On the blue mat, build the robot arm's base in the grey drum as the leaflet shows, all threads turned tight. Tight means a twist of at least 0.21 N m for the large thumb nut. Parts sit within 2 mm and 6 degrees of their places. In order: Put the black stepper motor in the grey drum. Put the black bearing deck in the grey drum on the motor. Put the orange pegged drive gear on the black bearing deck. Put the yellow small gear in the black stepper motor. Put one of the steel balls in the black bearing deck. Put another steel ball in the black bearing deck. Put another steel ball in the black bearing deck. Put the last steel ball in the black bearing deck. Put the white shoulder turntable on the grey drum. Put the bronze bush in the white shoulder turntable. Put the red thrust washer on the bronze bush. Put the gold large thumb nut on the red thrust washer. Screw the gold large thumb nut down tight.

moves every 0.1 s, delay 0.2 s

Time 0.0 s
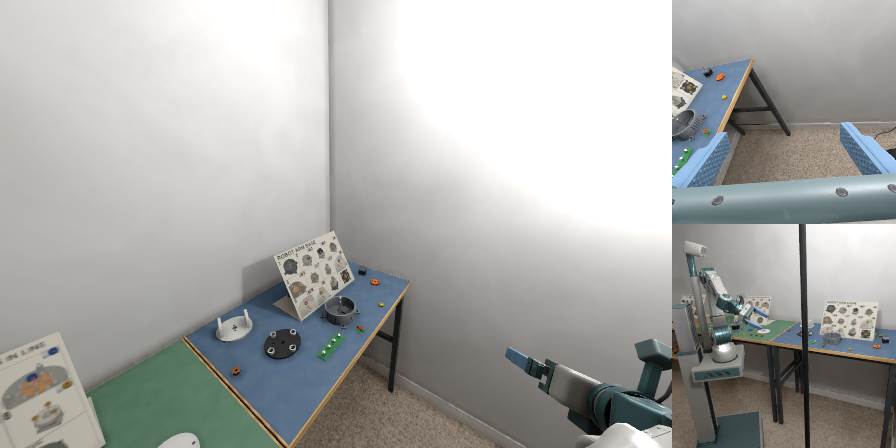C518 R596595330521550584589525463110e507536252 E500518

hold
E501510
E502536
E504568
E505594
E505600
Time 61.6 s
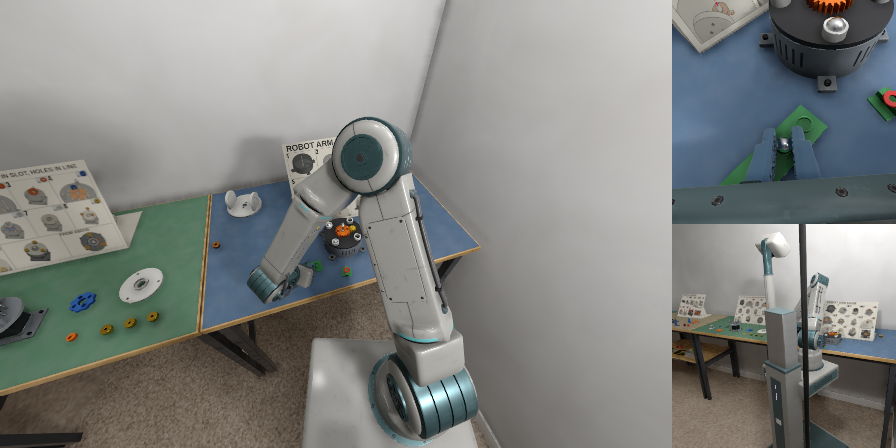C548 R478656347527572564592500461015e513544323 E502548

R512469504501502499500
R524462509502504499500
R533462514502505499500e533472464
R539466519502504499500e532475462
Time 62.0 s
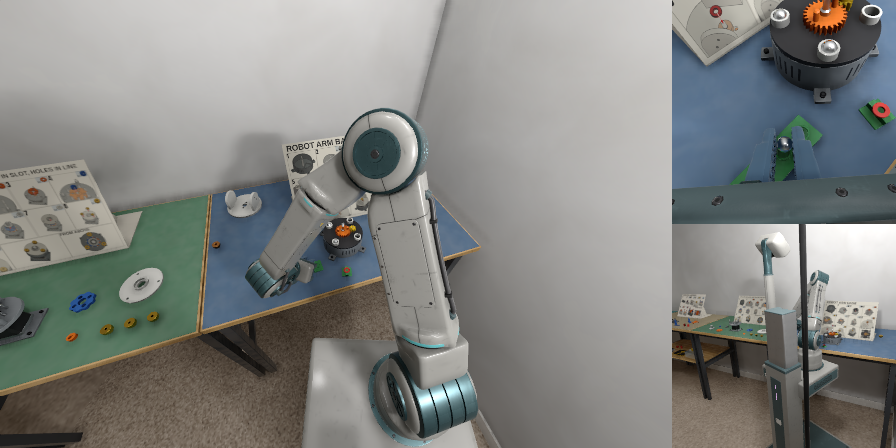C548 R480648348528571564592500460015e518538317 E502548

R543476524e528480465
R545485527501501500500e522486470
R546496528500500500500e518492481
R544504527499499500500
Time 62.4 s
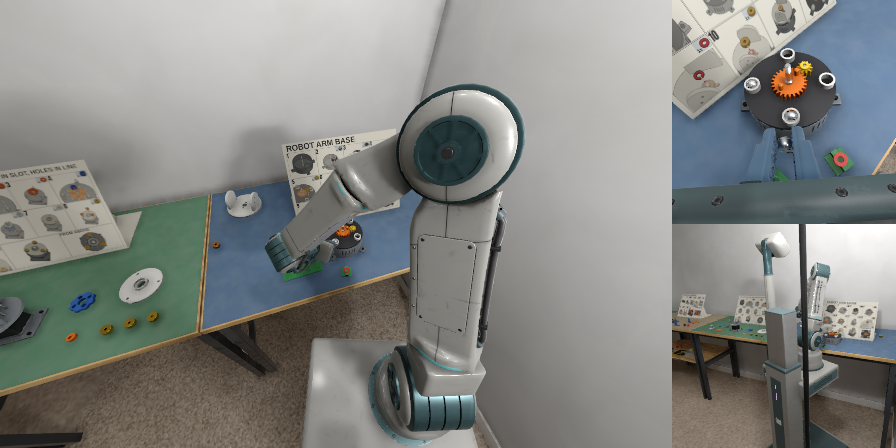C548 R496634356532569564590500455015e531527301 E502548

R538511522498498501500
R530516515498497501500
R517517508
R505515503
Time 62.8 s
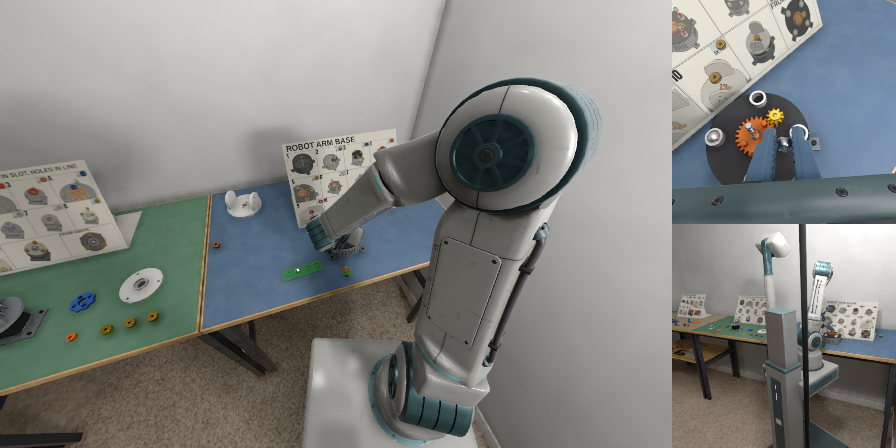C548 R514636367531571564590500456015e538525297 E502548

R500509500
R500503499
hold
hold
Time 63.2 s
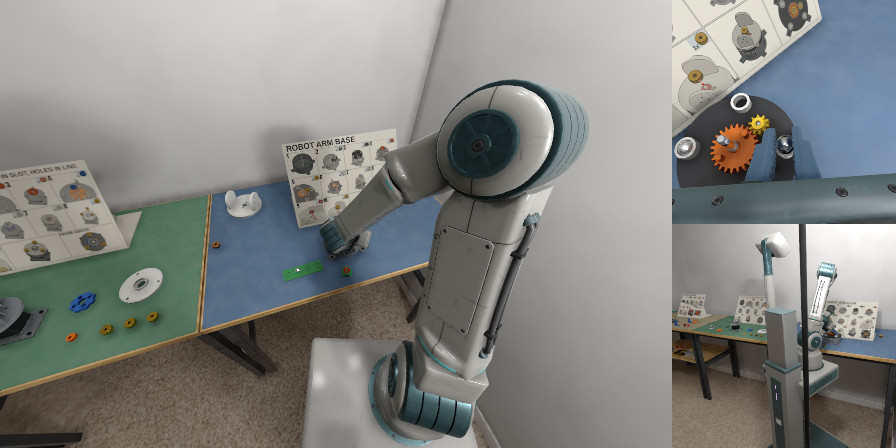C548 R518641369530571564591500458015e541527302 E502548

R500500500500500500509
hold
hold
hold
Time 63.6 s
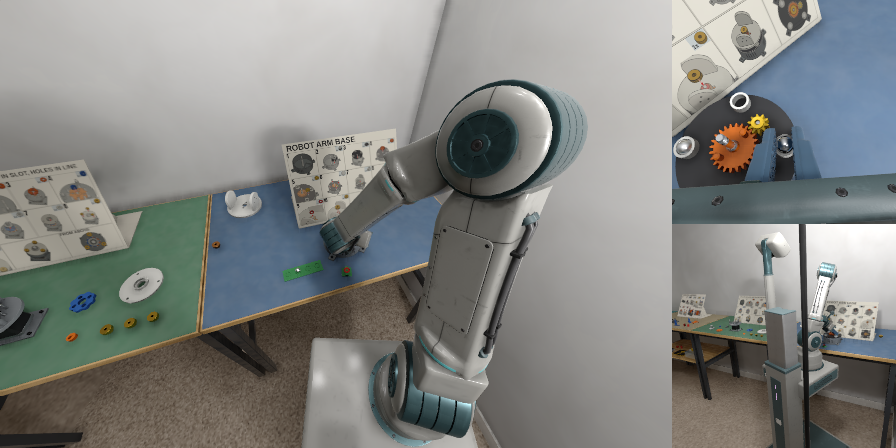C548 R518642369530571564591500458019e541527302 E502548

hold
hold
R498489499
R494479497501500500500
R481479489504498498500
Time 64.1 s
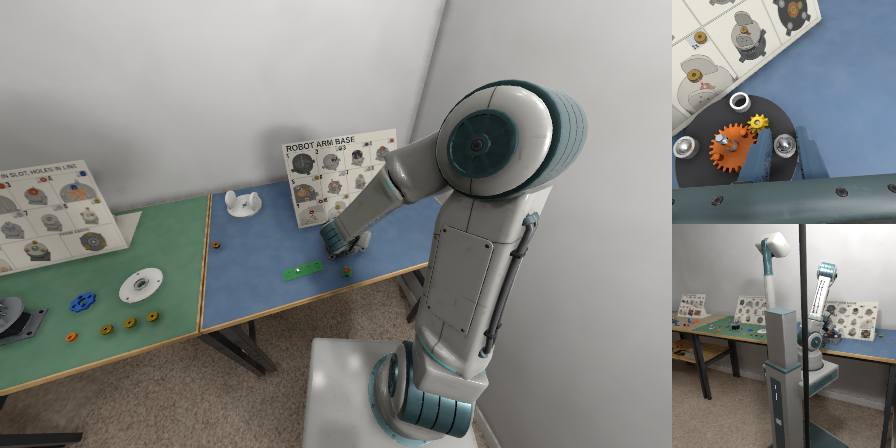C548 R518642369530571564591500458024e540527302 E502548

R467487482507497497500
R459495478507497497500
R458500477506496497500
R458504477504495498500e482511525
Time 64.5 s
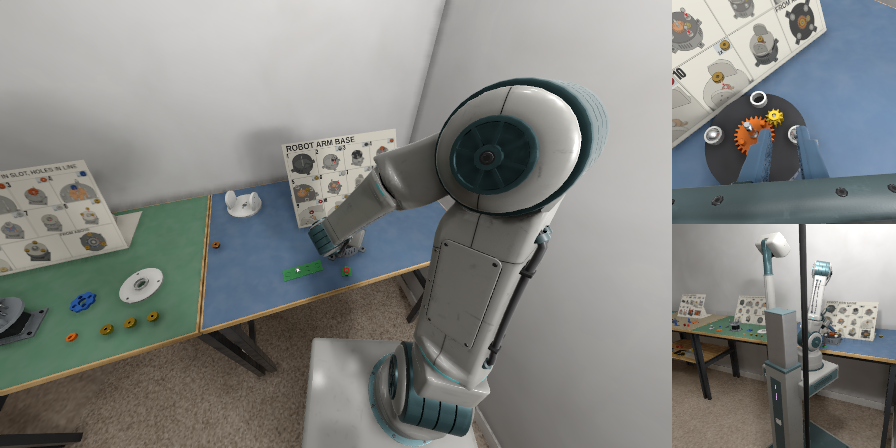C548 R511634365530567568592500460024e536524295 E502548

R458508477503495499503e480514527
R459511477502495500500e476516526
R459514477501494500500
R460516477499492500500
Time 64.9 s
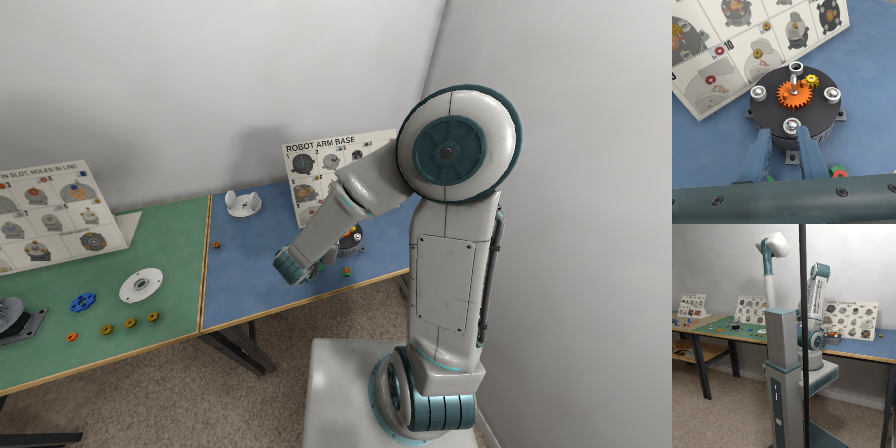C548 R493635355527561575594500466027e528529304 E502548

R462518477498492500500
R469517479497493501500
R477514483497495501500
R488507491498497501500
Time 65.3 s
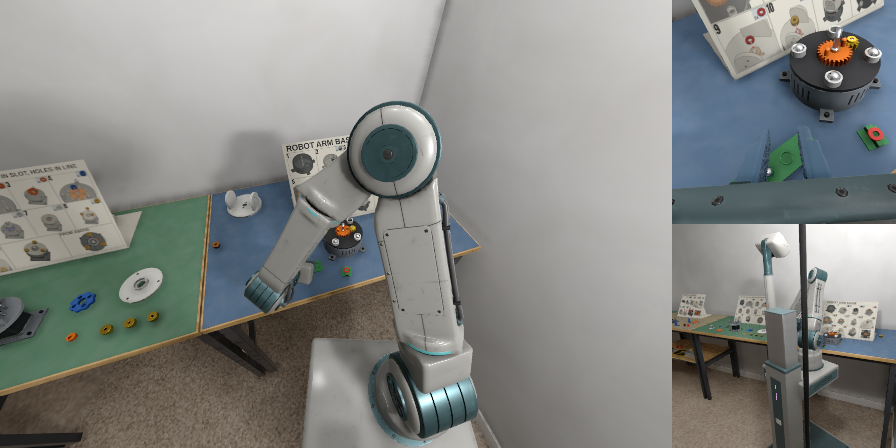C548 R476642345519561577597500476027e516536313 E502548

R496503497
hold
hold
R501512506
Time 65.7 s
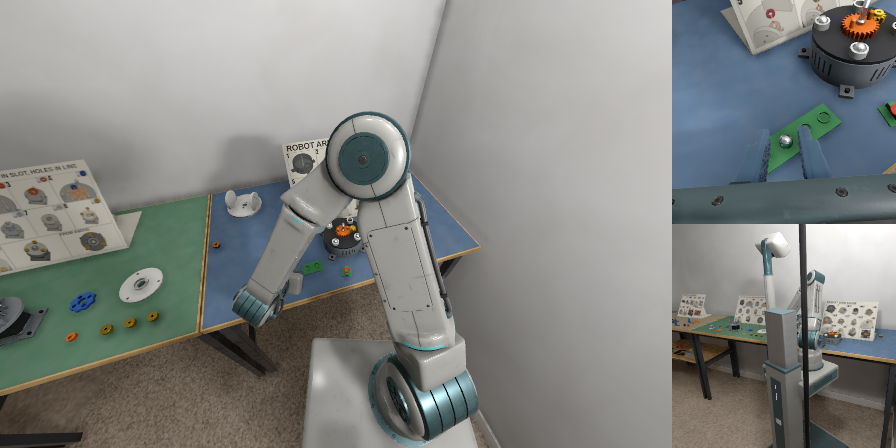C548 R469645340514564576598500481027e511539316 E502548

R503524512500500499500e491520522
R503526513
R502519509
R501509503
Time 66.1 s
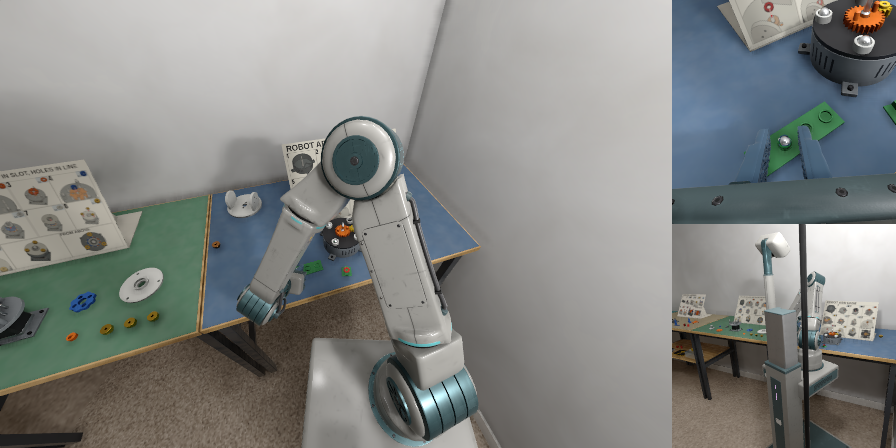C548 R470650343514564576598500481027e509543320 E502548

hold
hold
hold
hold
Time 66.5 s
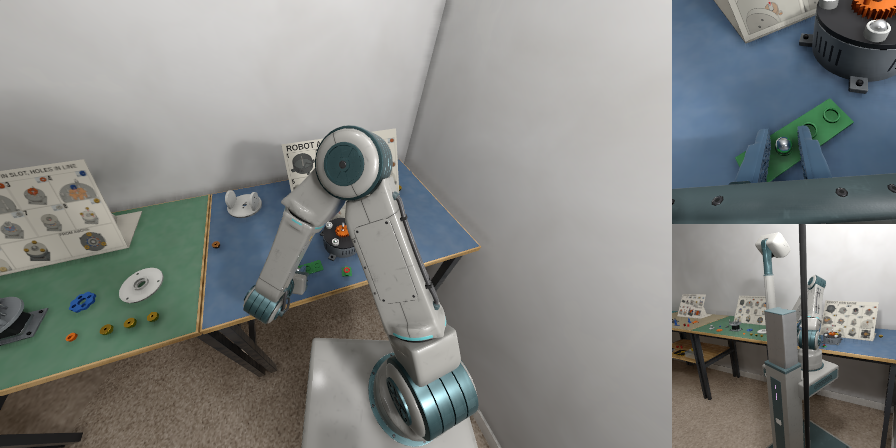C548 R470655345515564576598500481027e507547324 E502548

R500500500500500500485
hold
hold
hold
R500498500
